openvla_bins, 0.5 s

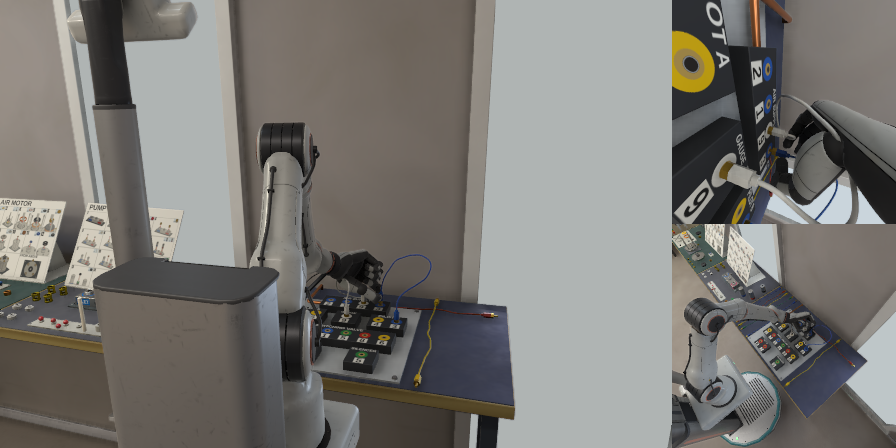R 137 210 1415, 83 56 4, 11 -23 97, 9, tips 25 45 154, 25 89 156, 9 62 102, -14 57 91, -31 57 80. Base. Camera 1477, -2 -97 -26

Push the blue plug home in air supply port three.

129 118 124 139 115 180 14 127 128 128 128 127 129 128 128 129 128 128 129 128 128 130 128 128 128
